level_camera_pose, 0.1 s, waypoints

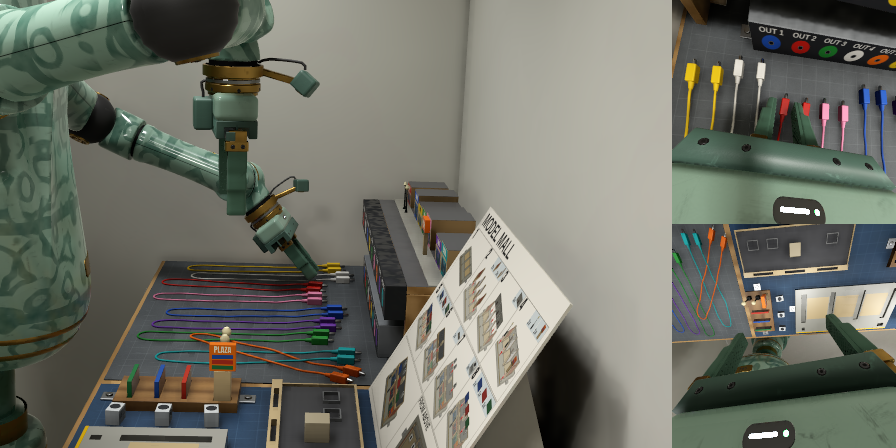R -115 240 1171, 0 100 0, 18 0 -98, 110. L -29 505 1792, 64 76 -5, -8 1 -100, 22. Base. Camera 539, 1 23 97, 100 -3 0
R471560543500600500518500402110 L493626698564576495492501400022 B500500500

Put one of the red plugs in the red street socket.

L493631698564576495492501400022
